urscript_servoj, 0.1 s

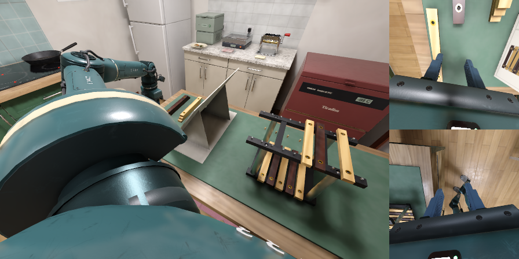R joints 140 74 -125 107 -74 99 -103, 388 -391 322, 0 1 -100, -73 -68 0, 46. L joints 76 94 -100 59 -75 71 -25, 257 728 102, 0 -1 -100, 23 -97 1, 46. Torso joints 474. Base. Head 57 43. Camera 74 70 567, 40 62 -68, 84 -54 0
servoj([2.4400, 1.2984, -2.1863, 1.8667, -1.2915, 1.7291, -1.8025]) # right
rq_move(149) # right
servoj([1.3237, 1.6485, -1.7423, 1.0263, -1.3161, 1.2331, -0.4332]) # left
rq_move(149) # left
set_torso([0.474])
set_base([0.000, 0.000, 0.0000])
set_head([0.9992, 0.7496])

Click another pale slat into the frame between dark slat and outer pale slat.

servoj([2.4398, 1.2990, -2.1865, 1.8662, -1.2919, 1.7294, -1.8034]) # right
servoj([1.2191, 1.5349, -1.8550, 0.7594, -1.0873, 1.1396, -0.4874]) # left
set_head([0.9974, 0.7494])
